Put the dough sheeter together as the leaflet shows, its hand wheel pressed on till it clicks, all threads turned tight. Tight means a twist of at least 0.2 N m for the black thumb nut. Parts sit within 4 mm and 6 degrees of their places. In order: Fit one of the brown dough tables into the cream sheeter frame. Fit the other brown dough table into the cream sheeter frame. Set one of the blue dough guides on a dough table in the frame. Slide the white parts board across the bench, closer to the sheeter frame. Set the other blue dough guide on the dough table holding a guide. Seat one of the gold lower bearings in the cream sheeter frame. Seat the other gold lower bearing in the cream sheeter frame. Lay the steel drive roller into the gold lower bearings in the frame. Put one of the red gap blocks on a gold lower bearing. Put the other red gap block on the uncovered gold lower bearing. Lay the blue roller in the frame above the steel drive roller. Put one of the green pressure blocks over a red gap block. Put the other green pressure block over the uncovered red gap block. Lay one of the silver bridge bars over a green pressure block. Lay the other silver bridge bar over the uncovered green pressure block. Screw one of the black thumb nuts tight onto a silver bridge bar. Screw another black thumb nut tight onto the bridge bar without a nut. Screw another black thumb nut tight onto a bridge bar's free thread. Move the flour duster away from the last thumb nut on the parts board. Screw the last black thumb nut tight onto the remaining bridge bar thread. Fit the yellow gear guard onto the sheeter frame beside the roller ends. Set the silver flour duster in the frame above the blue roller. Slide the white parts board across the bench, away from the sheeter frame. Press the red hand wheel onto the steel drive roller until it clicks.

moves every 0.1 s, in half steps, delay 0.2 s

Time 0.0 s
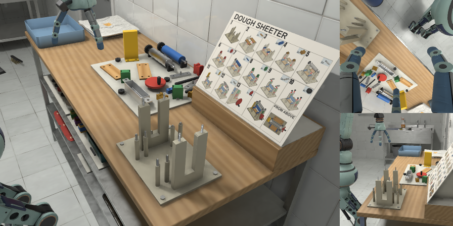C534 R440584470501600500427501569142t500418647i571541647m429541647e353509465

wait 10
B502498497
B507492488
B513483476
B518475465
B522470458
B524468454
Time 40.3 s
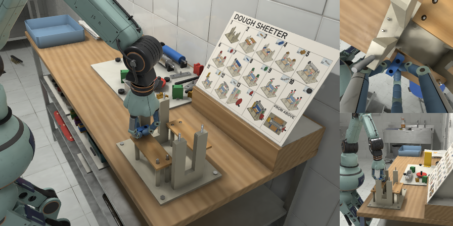C534 R484637425495599512553513416014t500478647i509508644m491508645e420527442

R500510500
hold
hold
hold
Rt500506497i498496498m502496498
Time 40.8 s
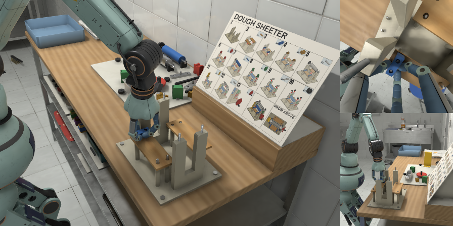C534 R484639425495599512553513416014t500478647i509508644m491508645e420527442

Rt500501498i505500500m495500500
Rt500496500i513505502m487505502
Rt500494500i515506502m485506502
Rt500494501i514506503m486506502
Rt500497500i507503501m492504501
Rm494503501
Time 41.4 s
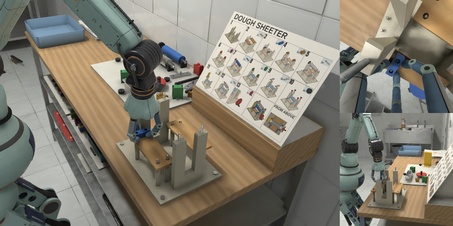C534 R484639425495599512553513416036t500472646i522513646m479512646e420527442

hold
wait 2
R500482500m497502501
R500460500
R498440499i499500500m501500500
R496426499499500497500m502499500
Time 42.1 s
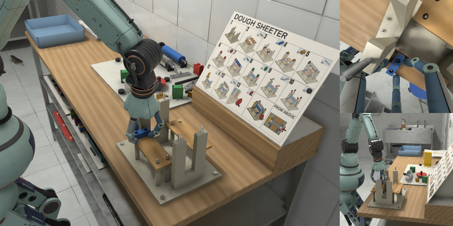C534 R484636425495599512553513416042t500472646i525514647m474515647e419526442

R490422503500498496500
R486422509500496496500
R489432524498494493500
R495444541498494493500t500498500i502501500m499501500
R499460564498494493500
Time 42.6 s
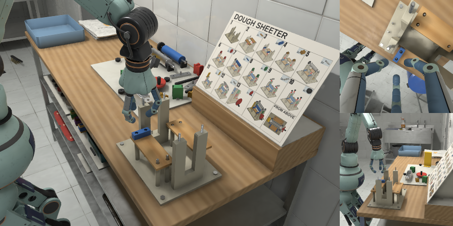C534 R482615427499599511556509417041t500472646i524514646m475514647e407518446

R504474579498494493500t500496500i504502500m496502500
R505488588498494493500
R503502591498494495500t500495500i505503500m495503500
R506510595497492497500
R508518595499492497500t500495500i505503500m495503500
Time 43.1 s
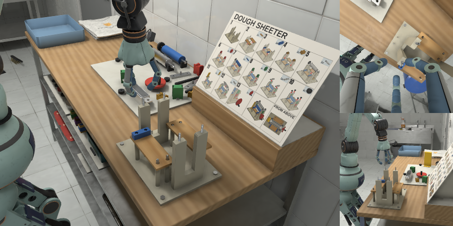C534 R483609446505599509560504420049t500468646i528516647m472516647e400514454

R510522596499492497500t500496500
R512524597499492497500t500494500i505503500m495503500
R511526599499490497500
R512528597499490497500t500495500i505503500m495502500
R511530599499490497500t500496500m497502500
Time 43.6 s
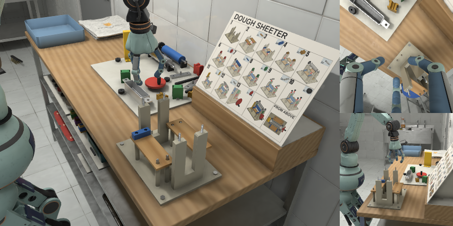C534 R485614473506600507566501425063t500460646i534520647m466520647e403517461

R512528597499490497500t500495500i505503500m495503500
R513530599499490497500t500496500
R512530597499492497500t500495500i505503500m495503500
R512530597499492497500t500496500i504502500
R514530598500490496500t500495500i505503500m495503500
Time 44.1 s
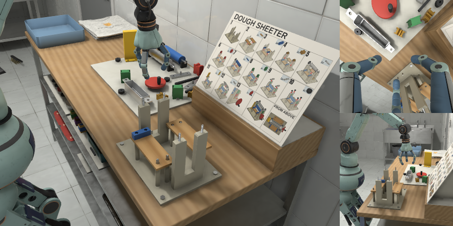C534 R489622500508600505573498431077t500454646i540523647m460523647e411523472

R513530599500490496500t500496500i504502500
R511530599499490497500t500495500i505503500m495503500
R511532599499490497500t500495500
R514532598499490497500t500495500i505503500m495503500
R514534602499490497500t500496500
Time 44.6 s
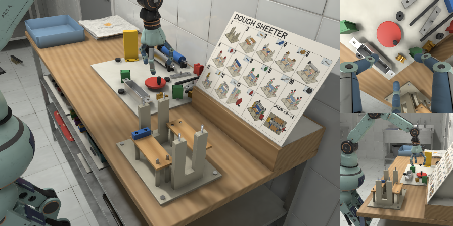C534 R492630527510599504578495438091t500447646i546527647m454527647e419534486

R514540608499490497500
R515544611501490496500
R516548613503490497500
R516552609504490495500
R516552596506490496500
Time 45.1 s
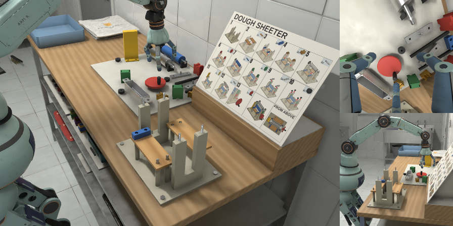C534 R497642559511599504584492447100t500442646i550529647m450529647e426555503

R511542571506492496500
R509532544505494498500
R507514522
hold
R500500500
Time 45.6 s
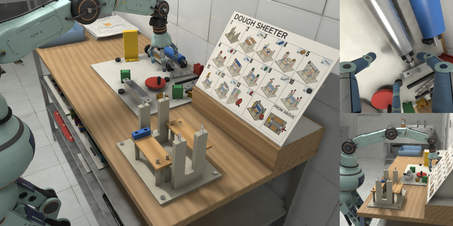C534 R499652576513599507587492452100t500442646i550529647m450529647e429576512

hold
R500500500
hold
hold
hold
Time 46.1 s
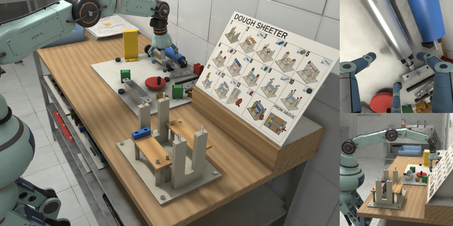C534 R499652576513599508587492452100t500442646i550529647m450529647e429576512

R502514501
R502528501
R502530501
R500522500
R496512499
R491506495
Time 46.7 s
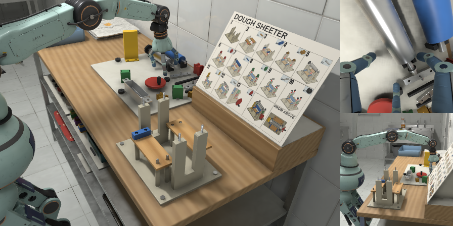C534 R500657576513599508587492452100t500442646i550529647m450529647e429579513

R490500494
R490500494
R490500494i498499500
R490498494i495497500
hold
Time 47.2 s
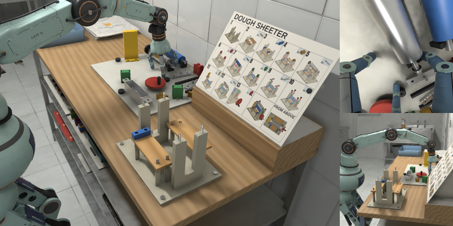C534 R497658575513599508587492452104t500442646i555532646m450529647e428574512

Ri490494501
Ri488493501
Ri487492501
Ri494497501
R493500495t500507500i486492501m511494499
R490500494t500518499i473484500m524486497
R488498493t500527496i459476495m535480492
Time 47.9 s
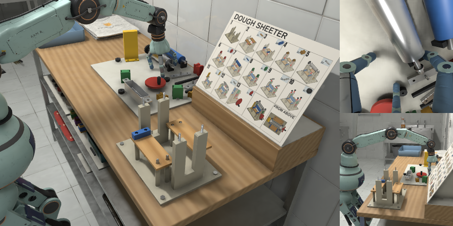C534 R497658575513599508587492452104t500443646i558534646m452528647e428572512

R486498492t500524495i455474493m530483491
R483500489t500489501i486492500m484509502
R479500488500500500500i486492499
Ri484491499
Ri478488500
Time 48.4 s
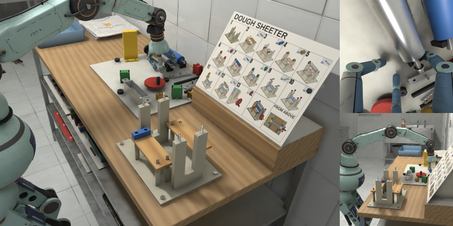C534 R495658574513599508587492452086t500454646i559534645m466520646e427569511

Ri475486500
Ri473485499
Ri472484499
R491498495i471483498
R485498490i470483497
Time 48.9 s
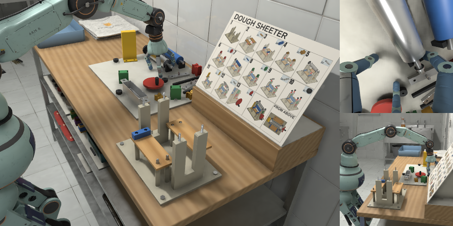C534 R495658573513599508587492452095t500448646i554531646m455526646e427568511

R476500484i470482496
R464500477i468482496
R453498471i466480495
R448496467i462479494
R448498467i465480493
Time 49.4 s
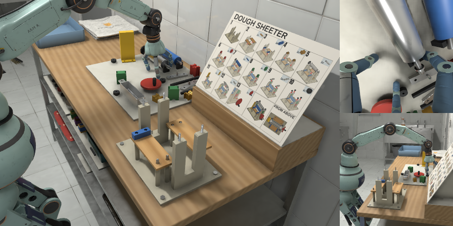C534 R490658570514599509587492452093t500448646i552530646m455526646e424560509

R451500471i471484493
R451500471
R451500471i481490495
R450500468i483491496
R450500468i484491497
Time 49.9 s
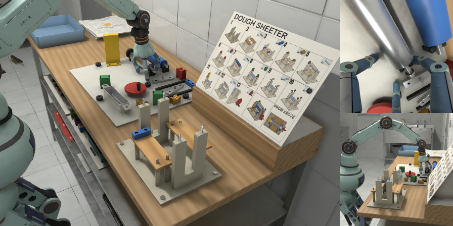C534 R478658563514599509587492452082t500448646i537521645m455526646e419549505

R450500468i485492497
R450500468i485492497
R452500469i485492497
R457502473i484491497
R464502477i483491497
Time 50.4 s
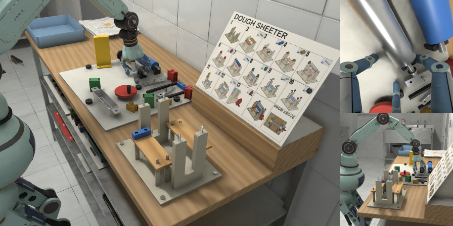C534 R467658557514599509587492452087t500448646i543525647m455526646e413540501

R469500481
R474500484i482490497
hold
hold
hold
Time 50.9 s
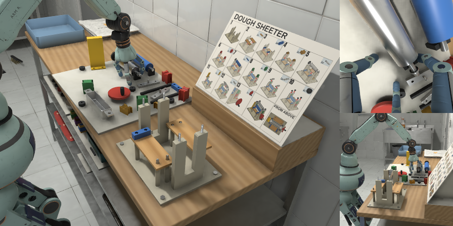C534 R462658553514599509587492452088t500448646i545526647m455526646e411537500

R495500496t500498500i483491497m498501500
R497500497t500496500i486492498m496502500
R499502497t500496500i487492498
R500502500t500495500i490494499m496503500
R502500501i491495499m497502500
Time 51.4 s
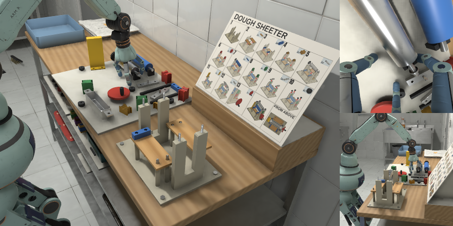C534 R462658554513599509587492452092t500445646i544526646m452527647e411537500

R502500501i493496500
R502500501i495497500
Ri497498500
Ri500500501
Ri501501501
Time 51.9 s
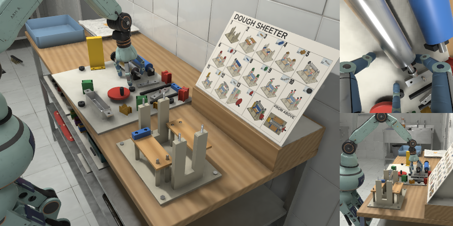C534 R462658554513599508587492452096t500441646i545526647m450529647e412538500

Ri503501501
Ri503502500
Ri505503499
R500498500i506503499
R500482500
R503462499500498500500
R508448497500496500500i501501500
R516446493500492500500t500503500i498499500m501499500
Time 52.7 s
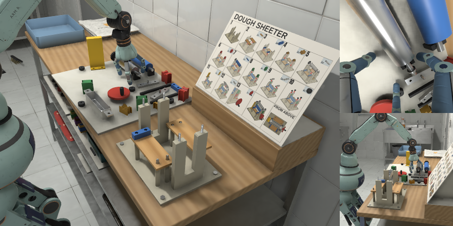C534 R463654554513599508588492452101t500441646i550529647m450529647e410536499

R528458487497486501500t500502500i499500500
R536470484497482501500t500504500i496498500m504498500
R536482484497482501500t500508500i489494500m511494500
R531490486498482499500t500503500i496498500m504498500
R531494486498484499500t500502500i498499500m502499500
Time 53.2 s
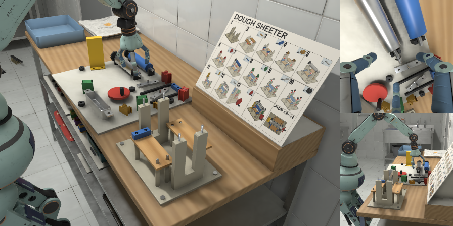C534 R471644550512599509594492466087t500448646i544525647m456526647e411533495

R531494486497484501500i499499500m501499500
R531496486497484501500t500502500
R533496487498484499500t500504500i494497500m506496500
R532498484498484499500t500516498i481489496m519489496
R534498485498482499500t500505500i496498500m504498500
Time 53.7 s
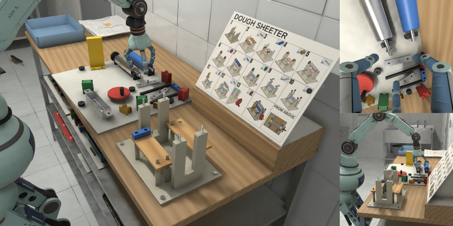C534 R480642546510599508598491481079t500451646i540523647m460523647e415536493

R534500485497482501500t500504500i500500501m500500501
R534500485497484501500t500503500i497498500m503498500
R533500487500482500500t500503500i500500501m501500500
R534500485500482500500t500507499i490494498m510494498
R534500485498482499500t500503501i500500501m500500501
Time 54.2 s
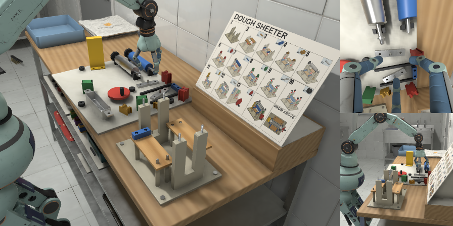C534 R488642542509599508600492496061t500460646i532519646m468519646e420539492

R533502487497482501500t500508499i489494497m510494498
R533504487497482501500t500503501i500500501m500500501
R533502487498482499500t500506499i491495498m508495498
R533504487498482499500t500515495i481489492m519489492
R532506489497480501500t500504501i498499501m502499501
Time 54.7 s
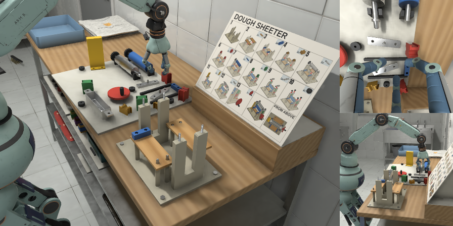C534 R497642539507599508599492513046t500467646i526515646m474515646e426544491

R531510491497480501500t500498501i502501502m498501502
R536512490496478500500t500502500i499499501m501499501
R544522491493468502500t500498501i503502502m497502502
R553534497492458503500t500505500i496497499m505497499
R544538502492460503500t500498502i505503502m495503502
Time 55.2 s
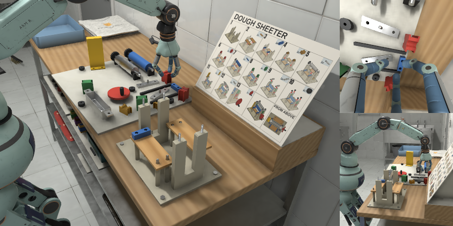C534 R508647535503600504592495540031t500474646i519511645m480511645e433554492

R532532506492470503500
R516518504496484500500
R504506501500494500500
hold
R500500500
